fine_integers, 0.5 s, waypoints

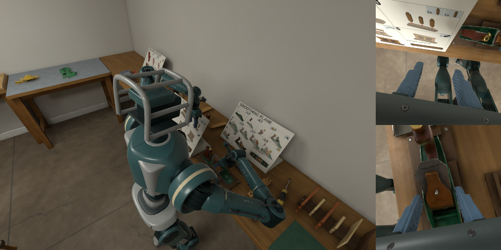R 395 -22 930, 0 52 -86, 100 -2 -2, 54. L 349 200 1121, 0 1 -100, -10 -100 -1, 50. Base. Camera -166 -477 1826, 44 62 -65, 82 -57 0
39519,-2245,93008,-19354,-18870,-5205,5422,34903,19993,112120,-31268,1534,60,4990,0,0,0

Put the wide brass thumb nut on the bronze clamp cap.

39412,-3833,95577,-19346,-18888,-5202,5422,34862,19956,112174,-31264,1533,48,4990,-3,2,0
